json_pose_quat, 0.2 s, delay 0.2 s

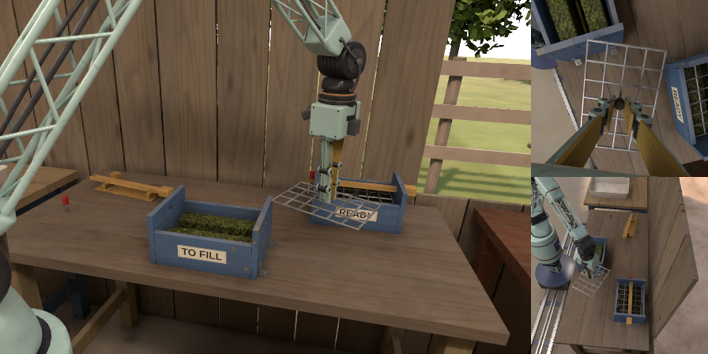R 591 -515 198, 1 -1 -100, 92 -40 1, 21. Base. Camera -301 -507 580, 92 17 -37, 19 -98 4
{"arm": {"position": [0.591, -0.515, 0.198], "rotation": [0.006, 0.838, 0.546, 0.000], "gripper": 0.021}, "base": [0.000, 0.000, 0.000]}

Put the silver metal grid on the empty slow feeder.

{"arm": {"position": [0.577, -0.428, 0.234], "rotation": [0.002, 0.804, 0.595, 0.000], "gripper": 0.012}}
